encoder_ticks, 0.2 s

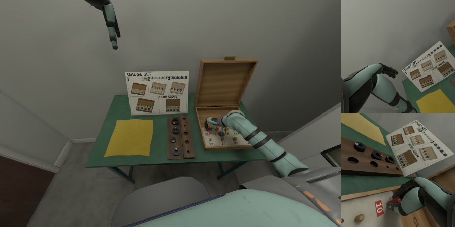R joints -2 47 -8 108 68 -67 13, 394 -342 62, 0 0 -100, 92 38 0, 10, tips 13 27 104, 18 49 105, 3 49 106. L joints 124 47 -82 87 124 -101 98, 486 41 544, 0 0 -100, -100 0 0, 81, tips 13 10 103, 18 -89 104, 3 -90 105. Torso joints 389. Base. Head -14 49. Camera 76 -21 658, 63 -16 -76, -25 -97 0
2023,2585,1955,3278,2816,1290,2192,10,13,27,104,18,49,105,3,49,106,3457,2588,1113,3042,3456,902,3167,81,13,10,103,18,-89,104,3,-90,105,389,0,0,2048,1886,2603

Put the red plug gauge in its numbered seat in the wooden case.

2022,2585,1955,3277,2816,1291,2191,0,13,35,102,17,43,103,3,45,104,3457,2588,1113,3042,3456,902,3167,81,13,10,103,18,-89,104,3,-90,105,389,0,0,2048,1886,2602
